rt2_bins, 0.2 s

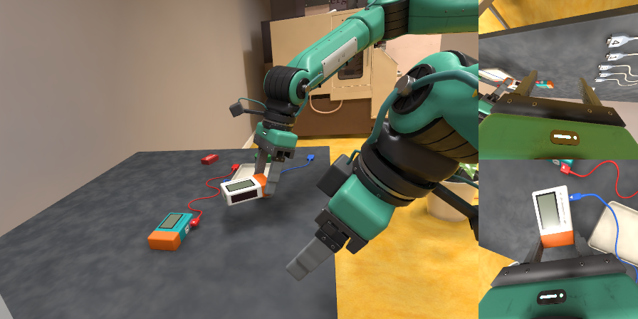R 717 -204 89, 30 15 -94, 43 -90 0, 60. L 630 66 131, 51 -27 -82, 46 89 0, 84. Camera 649 374 367, 18 -92 -35, -98 -15 -12

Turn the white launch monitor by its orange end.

0 135 119 101 129 129 176 140 128 128 128 128 128 128 61
